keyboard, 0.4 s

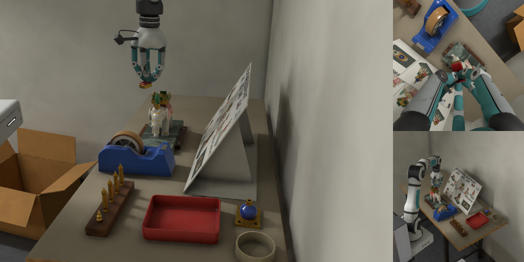R -140 305 1072, -4 100 -2, 30 3 95, 4, tips 0 -9 146, 12 -5 146, 7 11 146, -5 7 146, -12 -4 146. Camera 547, 1 41 91, 100 -1 0

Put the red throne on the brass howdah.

> d26 f6 w72 q20 j1 x4 thumb 0 1 0 index -1 0 0 middle 0 -2 -1 ring 1 -1 0
